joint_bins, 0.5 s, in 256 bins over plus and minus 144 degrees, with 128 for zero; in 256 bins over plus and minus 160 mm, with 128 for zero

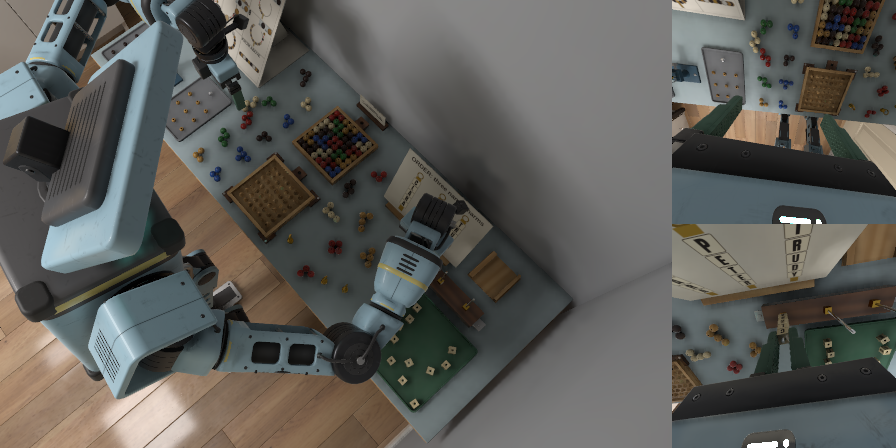R joints 70 38 -50 77 60 -99 16, 552 -324 115, 0 0 -100, 19 -98 0, 15. L joints 107 47 -79 122 98 -100 75, 381 193 292, 0 0 -100, 0 -100 0, 110. Torso joints 487. Base. Camera 215 -527 1310, 17 29 -94, 82 -57 -3

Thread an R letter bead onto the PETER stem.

128 128 128 128 128 128 128 70 128 128 128 128 128 128 128 255 128 128 128 128
